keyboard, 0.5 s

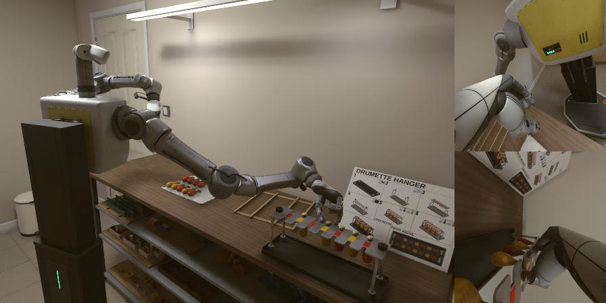R 377 518 954, -22 62 -75, 96 0 -28, 17, tips 15 28 134, 17 74 136, 7 47 78, -11 44 71. L -372 303 1456, 0 100 0, -27 0 96, 35, tips 14 -25 134, 25 -77 136, 7 -76 135, -11 -44 71. Base. Camera 691, 0 27 96, 100 -2 0

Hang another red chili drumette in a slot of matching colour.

R> a12 r29 w19 k2 q5 middle 0 0 1
